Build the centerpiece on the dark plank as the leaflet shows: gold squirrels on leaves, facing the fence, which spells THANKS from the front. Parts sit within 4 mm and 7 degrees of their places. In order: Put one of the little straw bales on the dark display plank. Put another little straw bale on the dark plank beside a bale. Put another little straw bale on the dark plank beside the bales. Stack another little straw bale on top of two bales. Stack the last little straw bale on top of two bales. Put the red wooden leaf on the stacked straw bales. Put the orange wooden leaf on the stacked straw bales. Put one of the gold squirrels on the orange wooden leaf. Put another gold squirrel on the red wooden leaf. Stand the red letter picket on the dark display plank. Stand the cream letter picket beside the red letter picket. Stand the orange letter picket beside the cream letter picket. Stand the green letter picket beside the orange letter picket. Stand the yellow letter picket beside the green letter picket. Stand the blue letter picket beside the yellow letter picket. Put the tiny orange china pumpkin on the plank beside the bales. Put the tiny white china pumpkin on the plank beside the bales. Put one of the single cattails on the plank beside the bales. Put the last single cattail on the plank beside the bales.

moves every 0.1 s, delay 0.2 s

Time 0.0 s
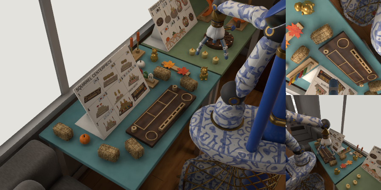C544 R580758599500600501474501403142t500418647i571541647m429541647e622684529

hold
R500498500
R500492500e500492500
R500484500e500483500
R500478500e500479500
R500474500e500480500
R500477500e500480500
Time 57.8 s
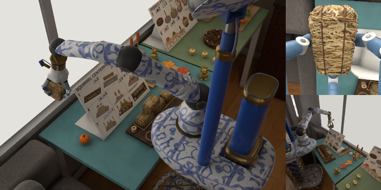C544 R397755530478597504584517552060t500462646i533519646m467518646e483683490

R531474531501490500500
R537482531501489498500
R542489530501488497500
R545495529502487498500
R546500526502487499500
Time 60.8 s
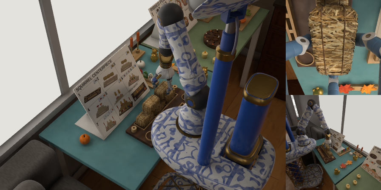C544 R520797572500600502459498591060t500462646i534518646m467519646e518666527

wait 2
R500503499i490494497m508494497
R501507498499500499500
R501509498
R500509499
hold
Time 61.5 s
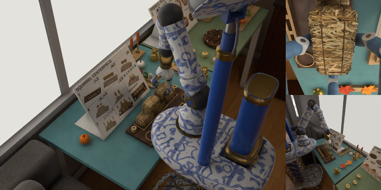C544 R520799571501600501459499591059t500462646i533518646m467518646e517667529

R500501500t500506499i493496499m506496499
Rt500502500i498499500m502499500
Rt500499500i501500500m499500500
Rt500499500i501500500m499501500
Rt500498500i502501500m499501500
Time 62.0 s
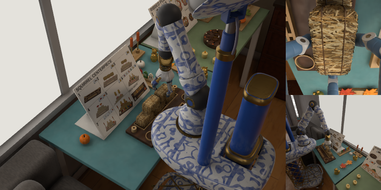C544 R520801571501600501459499591064t500460646i535520646m465519646e517668530

Rt500498500i502501500m498501500
Rt500495500i505503500m496502500
Rt500495500m496503500
Ri503502500
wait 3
R500492500
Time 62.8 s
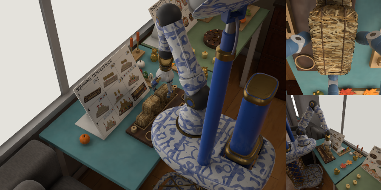C544 R520801571501600501459499591074t500455646i539522646m461522646e517668530

R500485500t500503500i498499500m502499500
R500482500t500505500i496498500m504498500
R501480502500501500500
R505477510500503500500i495497500m505498500
R510477520500506500500i498499500m501500500
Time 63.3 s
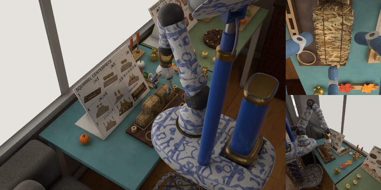C544 R520793572501600502460499592067t500459646i536521646m464520646e519664524

R516485533500511500500t500503500i497498500m503498500
R521494542500515500500t500501500i501500500m499500500
R523499546500518500500i501500500
R524500547500521500500t500499500i501501500e492521532
R524500547501522500500
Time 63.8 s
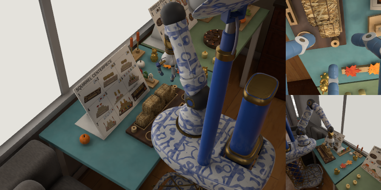C544 R529786590501600501482499598062t500461646i534519647m466519646e520667532

R523500547501522500500
R524502546501522500500
R523505546501521500500
R522511545501520500500
R522517543502518500500
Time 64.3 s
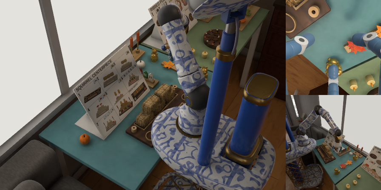C544 R543787616501600500524500597064t500460646i534520647m465520646e519682551

R520526539502514500500
R516535532501511500500
R511540522501507501500
R506539514502503501500
R503531507502502500500
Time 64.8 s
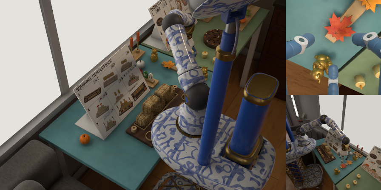C544 R552802635501600500547500588064t500460646i535520647m465520646e526703568

R500521502e498514505
R500511500
hold
hold
hold
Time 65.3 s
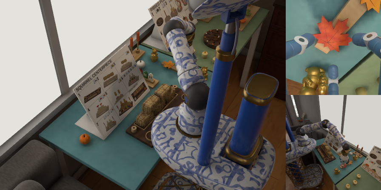C544 R553813637501600501549498587064t500460646i535520647m465520646e526710571

hold
hold
R499508500500499500500
R499516500
R500517501
R500515500
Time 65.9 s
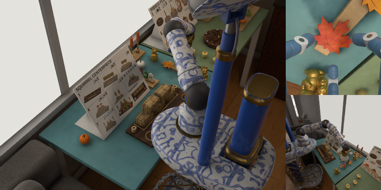C544 R553816637501600501548498588064t500460646i535520647m465520646e526712571

R499509500
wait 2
Rt500503500i498499500m502499500
Rt500508500i493496500m507496500
Rt500512500i490494500m510495500
Rt500512500i490494500m510495500
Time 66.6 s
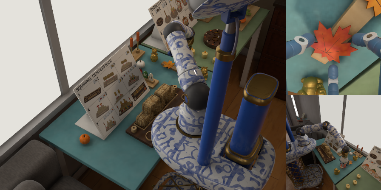C544 R553820637501600501548498588062t500462646i534520646m466519646e527715572

Rt500511500i490494500m510495500
Rt500505500i496497500m508495500
Rt500500499i494497499m500499500
Rt500504498i495498498m503498498
Rt500508497i491495496m507495497
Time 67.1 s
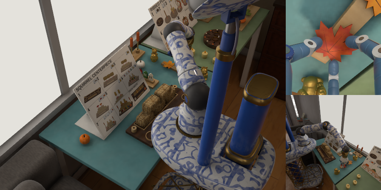C544 R553820637501600501548498588042t500472648i526514648m474515648e527714572

Rt500512497i487493495m512493496
Rt500512496i486492494m513492495
R500499500
R500496500m513492495
R501492499t500510497i488493495m511493496
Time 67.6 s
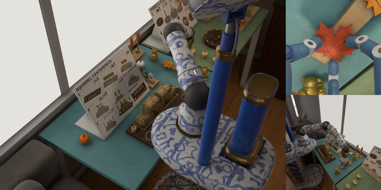C544 R553820637501600501548498588042t500473647i525515647m474515647e527714572

R500490499t500509497i489494496m510494497
R500491500
R500493500
R500496500
hold
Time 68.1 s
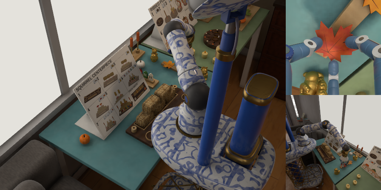C544 R553815637501600502548498588042t500473647i525515647m474515647e527711571

hold
hold
R500491500500499499500
R499481499
R497470495500497500500
R495462490499494500500
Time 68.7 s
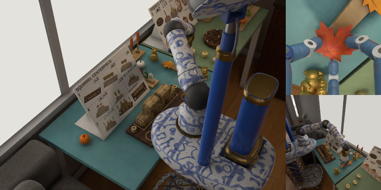C544 R553812637502600501547498588042t500473647i525515647m474515647e526709570

R490459483499488500500
R485461476500482500500t500510497i488493495m512493496e489462475
R482468469499476500500t500511496i487492494m513492495e489463472
R480476466499471500500i486492494e493465471
R480484467499468500500
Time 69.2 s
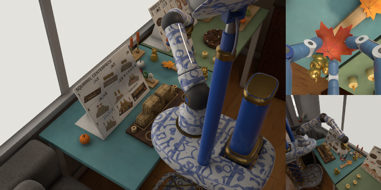C544 R547792628501600502526497596042t500473647i525515647m474516647e522689558

R481489468498467500500
R482493469498468500500
R483496470499468500500
R484497472499468500500
R484498473499468500500
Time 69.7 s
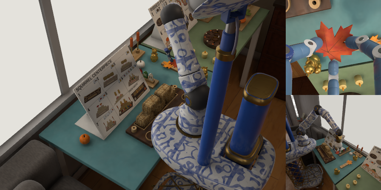C544 R537786610501600502467499594042t500473647i525515647m474515647e522674544

R484500473499468500500
R485500473499468500500
R485500473499469500500
R485500474500469500500
R484500474500468500500
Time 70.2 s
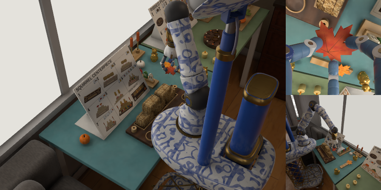C544 R528785595500600501418500557042t500473647i525515647m474515647e525667534

R485500473499469500500
R485500473499469500500
R484499474499468500500
R484499473499469500500
R484500471500469501500
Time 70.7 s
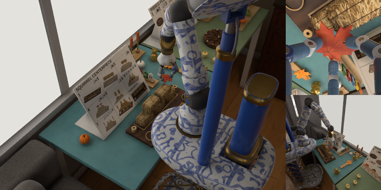C544 R520785580500600501400500499042t500473647i525515647m474515647e529662526

R483500470500468501500
R482500470499468500500
R481500468499469500500
R481500466499470501500
R481501465500472501500
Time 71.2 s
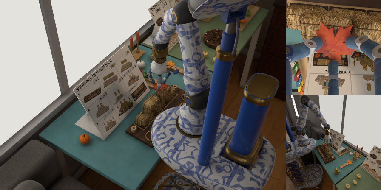C544 R510786564500600501419500441042t500473647i525515647m474515647e531658517

R482503468500475500500
R487507478499484500500t500510496i488492495m512493495
R493510488499492500500t500509497i489493496m510494496
R497507496
R499502499
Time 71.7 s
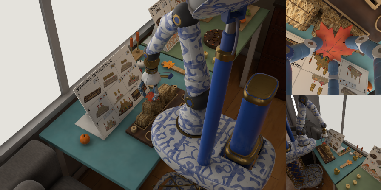C544 R501788548500600501451500413042t500473647i525515647m474515647e529657514

hold
hold
R500502501500501501500
R500505501
R500506501
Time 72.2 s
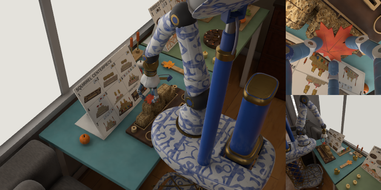C544 R500790548499600500452500412042t500473647i525515647m474516647e529658515

R500506501
hold
Rt500508497i490494496
Rt500504498i494496497m506496497
Rt500495500i502501499m499500499
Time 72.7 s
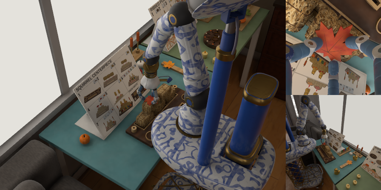C544 R500792548499600500452500412042t500473647i525515647m474515647e527659517

Rt500490499i507504499m494503499
Rt500489500i508505500m493504500
Ri508505500
Rt500497500i504502500
Ri501500500m499501500
hold
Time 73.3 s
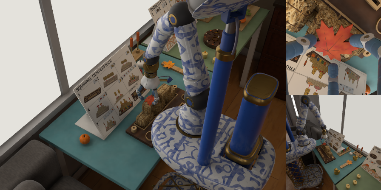C544 R500792548499600500452500412060t500462647i533519647m467518646e527659517

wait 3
R500492500
R500484501t500498500i501501500m498501500
R502482506
R504484514500501500500
R508489528500502500500i501501500
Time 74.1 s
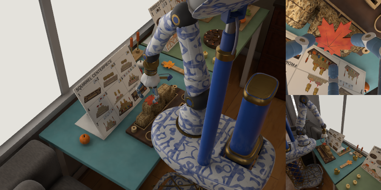C544 R501786549499600501452500412062t500460646i534519647m466520646e531657513

R512495541500502500500
R514500549500503500500e492508523
R515501551500504500500
R515500551501504499500
R516500551501505499500
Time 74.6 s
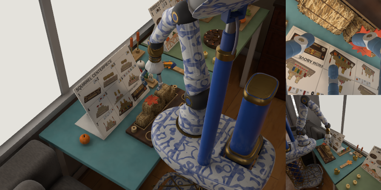C544 R507784571499600500447499415064t500460646i534520647m465520646e530660522

R516500551501505500500
R515500551501505500500
R515500551501505500500
R515501551502504500500
R515501551502505500500
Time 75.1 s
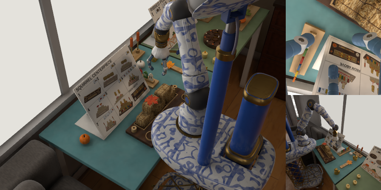C544 R516783600500600500439500420064t500460646i534520647m465520646e529668539

R515501551501505500500
R515504551501504500500
R515508550501504500500
R514514549501504500500
R513521546502504500500
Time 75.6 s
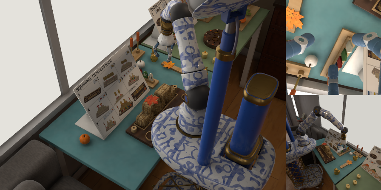C544 R525785628500600500433500426064t500460646i534520647m465520646e531684557

R511530541502503500500
R509537534501502500500
R506541524
R503541514502501500500
R501533507
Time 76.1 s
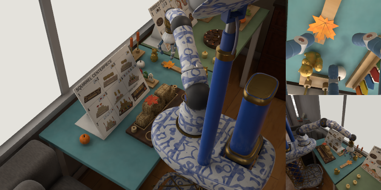C544 R531805649501600500430501429064t500460646i534520647m465520646e535710573

R499523503
R499512501
hold
hold
hold
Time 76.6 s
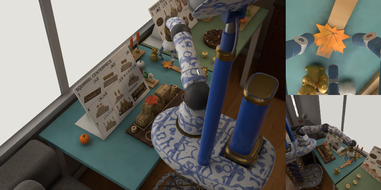C544 R531813650501600501429502429064t500460646i534520647m465520646e535718575

hold
R501508500
R501516500500500499500
R501517500
R500514500
R500509500
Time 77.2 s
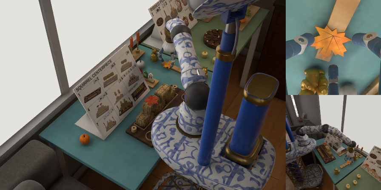C544 R531817650502600501430502429064t500460646i534520647m465520646e535722576

hold
hold
Rt500502500i498498500m502499500
Rt500508500i493496500m507496500
Rt500512500i490494500m510494500
Rt500512500i489494500m510494500
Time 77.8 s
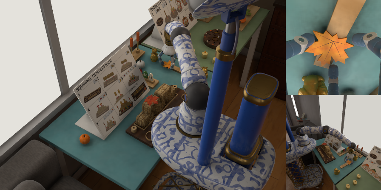C544 R531820650502600502430502429062t500461646i534519647m466520646e535723576

Rt500511500i490494500m510494500
Rt500500499i498499499m502499499
Rt500502498i494497497m506497497
Rt500505497i492495496m509495496
Ri491495496m510495496
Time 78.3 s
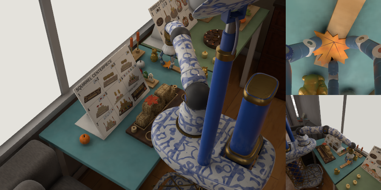C544 R531820650502600502430502429044t500471647i526514647m473515647e535723576

R500498500t500507498i490495496m511494496
R500495500
R500492500e497495499
R500490500e497494499
R500491499t500507498i491495497m510495497e497494499
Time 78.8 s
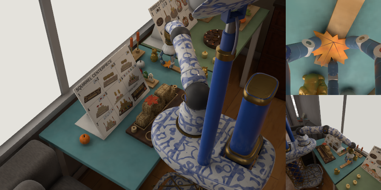C544 R531819650502600502429502429037t500474645i523513645m476513645e535722576

R500494499t500505499i495497499e501496500
R500496500t500496503i505503504m495503504e501499501
Rt500494503m494504504
Rt500499501i501501501m499501501
Rt500501501i500500501m500500501
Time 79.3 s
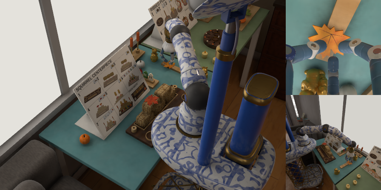C544 R531816650502600502430502429029t500476646i519511645m481511646e534720575

Rt500494501i507504501m494504501
Rt500487501i513507501m488507501
Rt500484500i515509500m485508500
Ri511506500
hold
hold
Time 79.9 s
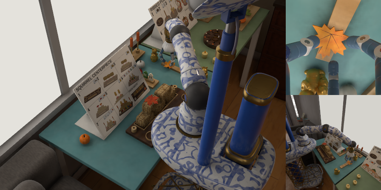C544 R531816650502600501430502429055t500463647i530518646m469518647e534720575

hold
hold
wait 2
R502505501500497500500
R504510502500495500500
R503512501500496500500
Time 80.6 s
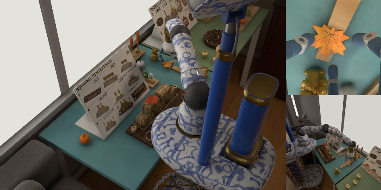C544 R532816651502600501431502428064t500460647i535520647m465520646e534721575

R501511500
R500507500
hold
hold
Rt500503500i498499500m502499501
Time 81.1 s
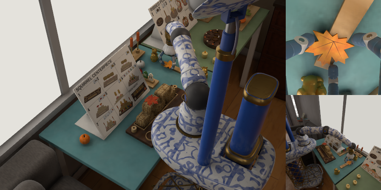C544 R532821651501600502434502425064t500460647i535520647m466520646e535724576

Rt500509500i493496500m507496501
Rt500512500i490494500m510495501
Rt500512500i490494500m510494500
Rt500510500i490494500m511494500
Rt500506500i501500500m506496500
Rt500501499i502500499m506497499
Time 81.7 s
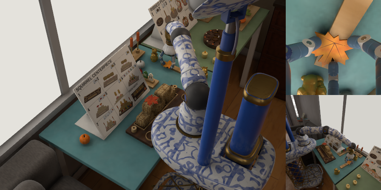C544 R532820651501600502434502425044t500473647i527516648m473515647e535724576

Rm507496499
Rt500500499
hold
Ri498499500m503498499
Rt500505498i494497498m507495497
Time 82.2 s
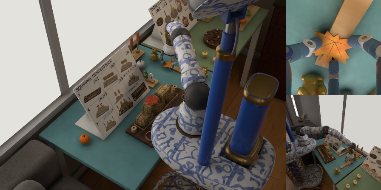C544 R532820651501600502434502425044t500472647i529516647m475515648e535724576

Rt500508497i490494497m511493495
Rt500510497i488493496m513492495
R501502499
R501500499
R501497499
R500493499
R500491500
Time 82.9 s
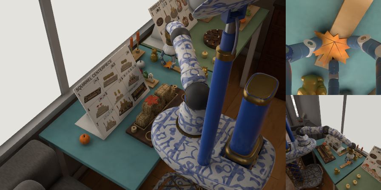C544 R532820651502600502434502425042t500473647i527516646m476515647e535723576

R500491500
R500492500
hold
R500499500
hold
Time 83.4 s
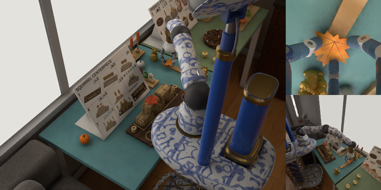C544 R532816651502600502433502425042t500473647i527516646m476515647e535721576

hold
R500490499
R500478498500502500500
R499467494500505500500
R497459489500509500500
R496457479500517500500
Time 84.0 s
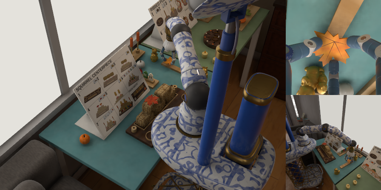C544 R532810650502600502432502427042t500473647i527516646m476515647e535713574

R495460471499524500500
R493469468499530501500
R494478468499533501500
R495485469498534500500e484474477
R494490471498534500500
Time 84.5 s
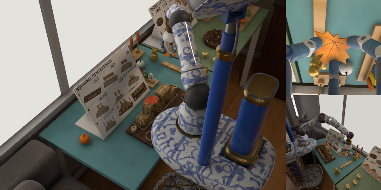C544 R530790637501600503408502462042t500473647i527516646m476515647e530689561

R494494472499534500500
R495496473499534500500
R495497473499534500500
R494498474499534500500
R495499475499534500500
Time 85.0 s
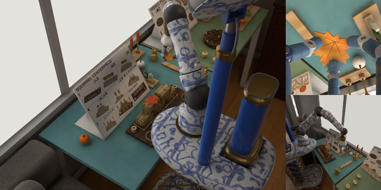C544 R527785619500600502405500532042t500473647i527516646m476515647e523679549

R495500475499534500500
R495500475499533500500
R495499475499533500500e487493483
R495500475499534500500e487494482
R495500475499534500500e489493482
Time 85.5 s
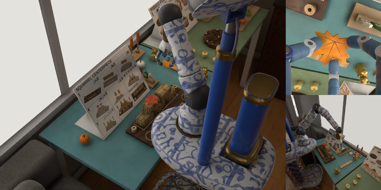C544 R524785606500600502439499580042t500473647i527516646m476515647e517673540

R495500474499533500500e490493482
R494500473499533500500e491493481
R494500472499534500500e492494480
R495500472499534500500e492494479
R495500470499533500500e493493477
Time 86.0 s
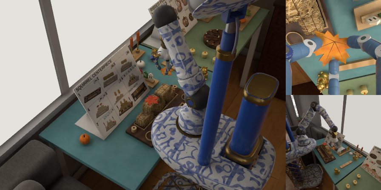C544 R521785592500600502501498600042t500473647i527516646m476515647e512669529

R494500468499533500500e494493476
R493500467499531500500e495493476
R494502469499528500500e495494478
R496507478500520500500e495499487
R498511487500510500500
